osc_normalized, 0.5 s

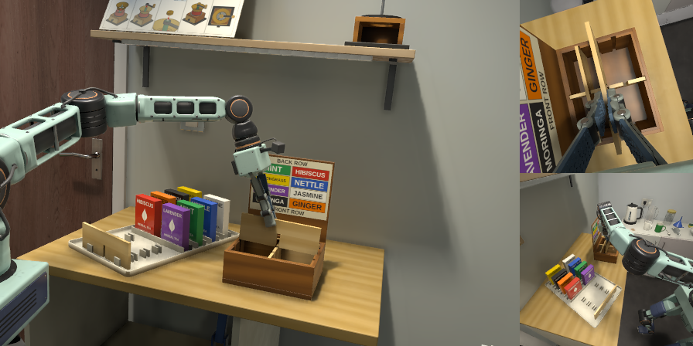R 454 -492 155, -10 -36 -93, -97 25 1, 6. Base. Camera -654 -468 503, 98 1 -21, 3 -100 8

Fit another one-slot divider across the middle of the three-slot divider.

[0.002, 0.007, -0.066, -0.030, 0.005, 0.001, 1.00, 0.000, 0.000, 0.000]
